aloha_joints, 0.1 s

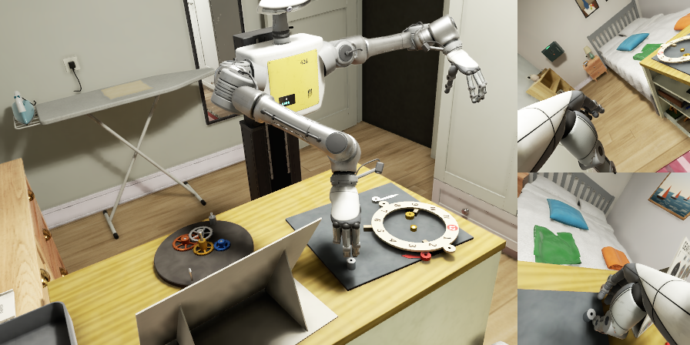R joints 95 48 -106 62 -103 61 -98, 797 -295 77, 0 -1 -100, 77 -64 0, 29, tips 15 28 134, 26 73 135, 7 73 135, -11 43 71. L joints 14 88 1 135 71 -77 51, 520 417 211, 0 0 -100, -100 0 0, 104, tips 9 10 133, 25 -112 135, 7 -113 135, -11 -113 131. Torso joints 677. Base. Camera 1458 -836 762, -79 38 -48, 48 87 -11
[0.240, 1.538, 0.015, 2.353, 1.233, -1.338, 0.883, 1.00, 0.009, 0.010, 0.133, 0.025, -0.112, 0.135, 0.007, -0.113, 0.135, -0.011, -0.113, 0.131, 1.654, 0.842, -1.855, 1.085, -1.804, 1.066, -1.710, 0.28, 0.015, 0.028, 0.134, 0.026, 0.073, 0.135, 0.007, 0.073, 0.135, -0.011, 0.043, 0.071, 0.677, 0.000, 0.000, 0.000]

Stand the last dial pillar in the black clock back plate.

[0.238, 1.538, 0.017, 2.354, 1.234, -1.338, 0.884, 1.00, 0.009, 0.010, 0.133, 0.025, -0.112, 0.135, 0.007, -0.113, 0.135, -0.011, -0.113, 0.131, 1.620, 0.821, -1.860, 1.071, -1.831, 1.031, -1.687, 0.28, 0.015, 0.028, 0.134, 0.026, 0.073, 0.135, 0.007, 0.073, 0.135, -0.011, 0.044, 0.071, 0.677, 0.000, 0.000, 0.000]
